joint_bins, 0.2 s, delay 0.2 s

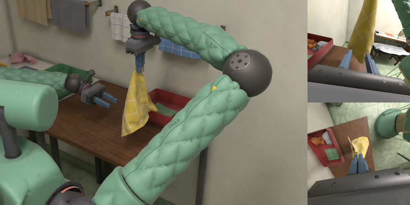R joints 136 28 -103 103 -49 91 -19, 620 -1 380, 0 0 -100, -100 0 0, 2. L joints 112 69 -113 124 -3 35 92, 628 156 182, 2 -99 -17, -100 -2 -1, 40. Torso joints 455. Camera -357 -710 903, 73 48 -48, 56 -83 2

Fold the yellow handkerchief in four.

128 128 128 128 128 128 128 7 128 128 128 128 128 128 128 93 128
